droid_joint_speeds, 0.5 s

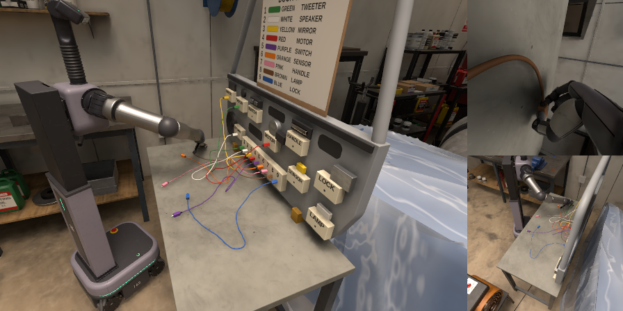R joints 63 62 87 85 -47 -14 -119, 577 -228 10, 68 -10 -73, 14 99 0, 3, tips 15 27 91, 15 49 92, 5 37 57, -8 34 51. Torso joints 808. Base. Camera -348 -1199 673, 69 55 -48, 63 -77 3

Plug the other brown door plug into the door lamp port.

[0.29, 0.07, -0.23, 0.12, -0.15, -0.02, 0.27, 1.00, 0.000, 0.000, 0.000, 0.000, 0.000, 0.000, 0.000, 0.000, -0.003, 0.000, 0.000, -0.004, 0.000, 0.000, 0.000, 0.000]
